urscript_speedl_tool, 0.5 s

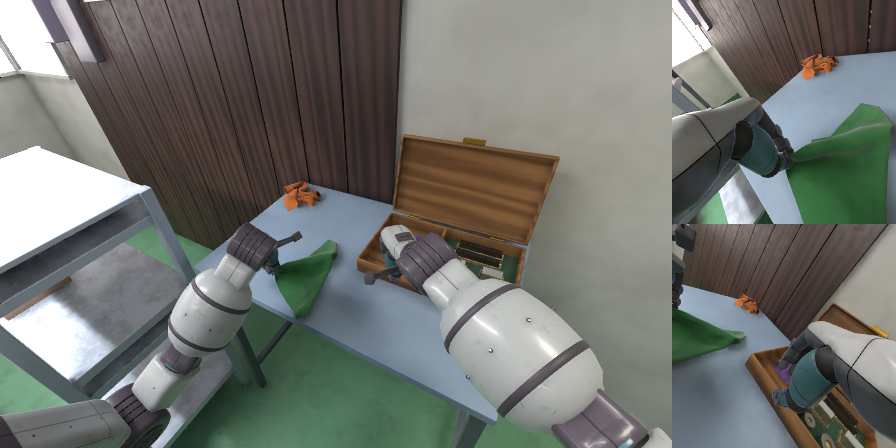R 94 565 552, -3 95 31, -5 -31 95, 34, tips 21 31 153, 30 85 154, 6 85 154. L -231 645 647, 9 98 15, 49 8 -87, 0, tips 20 -46 154, 31 -61 154, 4 -57 153. Base. Camera 1554, -5 61 79, 100 8 0

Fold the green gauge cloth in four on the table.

speedl(in_tool([0.000, 0.001, 0.000, 0.00, 0.00, 0.00]), a=5) # right
rq_move(182) # right
set_thumb([0.000, 0.000, 0.000]) # right
set_index([0.000, 0.000, 0.000]) # right
set_middle([0.000, 0.000, 0.000]) # right
speedl(in_tool([0.000, 0.000, 0.000, 0.00, 0.00, 0.00]), a=5) # left
rq_move(255) # left
set_thumb([0.000, 0.000, 0.000]) # left
set_index([0.000, 0.000, 0.000]) # left
set_middle([0.000, 0.000, 0.000]) # left
set_base([0.000, 0.126, 0.000])
